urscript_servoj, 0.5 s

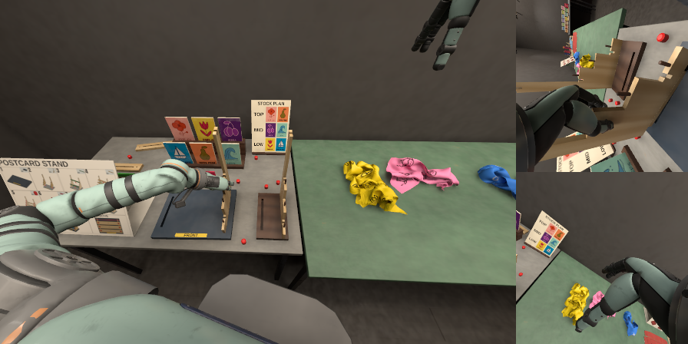R joints 127 63 -84 92 -114 100 -154, 491 -143 571, 0 0 -100, 100 0 0, 81, tips 13 -10 103, 18 89 104, 3 90 105. L joints 11 69 -27 126 67 -47 -27, 411 257 159, 55 15 -82, -23 97 2, 5, tips 12 -30 105, 20 -48 105, 5 -46 106. Torso joints 332. Base. Head 17 46. Camera 93 25 659, 63 20 -75, 30 -96 -1
servoj([2.2175, 1.1081, -1.4745, 1.6139, -1.9938, 1.7540, -2.6921]) # right
rq_move(0) # right
set_thumb([0.013, -0.010, 0.103]) # right
set_index([0.018, 0.089, 0.104]) # right
set_middle([0.003, 0.090, 0.105]) # right
servoj([0.1845, 1.2053, -0.4635, 2.2035, 1.1644, -0.8226, -0.4701]) # left
rq_move(240) # left
set_thumb([0.012, -0.030, 0.105]) # left
set_index([0.020, -0.048, 0.105]) # left
set_middle([0.005, -0.046, 0.106]) # left
set_torso([0.332])
set_base([0.000, 0.000, 0.0000])
set_head([0.3003, 0.8082])

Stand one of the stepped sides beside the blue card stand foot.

servoj([2.2165, 1.1073, -1.4748, 1.6121, -1.9937, 1.7531, -2.6929]) # right
servoj([0.2130, 1.2175, -0.4968, 2.1666, 1.2474, -0.8162, -0.4983]) # left
rq_move(255) # left
set_thumb([0.011, -0.039, 0.102]) # left
set_index([0.019, -0.044, 0.104]) # left
set_middle([0.005, -0.040, 0.102]) # left
set_base([0.000, 0.000, -0.0003])
set_head([0.2980, 0.8056])
